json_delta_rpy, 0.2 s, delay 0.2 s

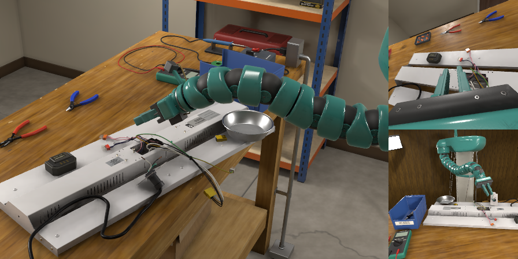R 557 576 151, 50 65 -57, 73 -67 -11, 18. Camera -632 850 808, 82 -29 -49, -31 -95 3

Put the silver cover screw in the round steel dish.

{"arm": {"position": {"x": -0.3, "y": 0.0, "z": -21.2}}}
